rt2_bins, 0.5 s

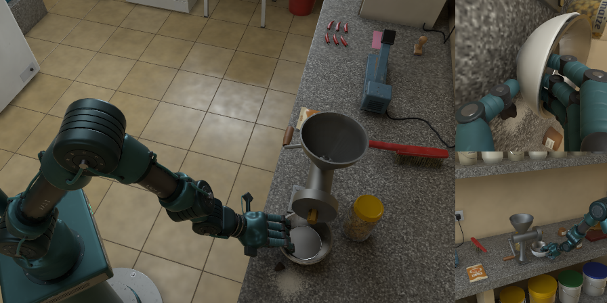R 607 -303 900, 71 -36 -60, 54 -27 80, 17, tips 0 -24 144, 35 20 146, 12 11 146, -12 11 147, -35 24 146. Camera 282 -603 1867, 28 53 -80, 89 -46 0

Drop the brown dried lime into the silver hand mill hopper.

0 128 128 128 128 128 128 183 128 125 129 128 130 128 128 138 128 128 137 128 128 127 128
